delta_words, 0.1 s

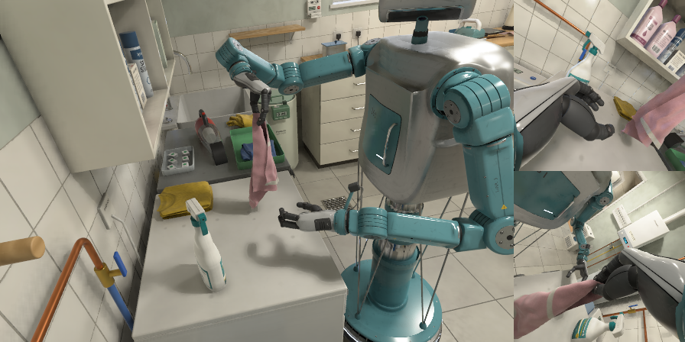R -27 356 837, -5 94 -33, 68 -21 -70, 0, tips 11 42 123, 21 44 124, 5 51 127. L 41 569 682, -48 25 84, 87 3 49, 43, tips 16 -18 124, 21 -76 125, 4 -76 125. Base. Camera 1555, -6 53 84, 99 10 0

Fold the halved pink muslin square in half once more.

R right 2 down 1 near 1 ccw 5 tipleft 5t509529485i497481490m500485491 Lt500500500i500499499m500500500
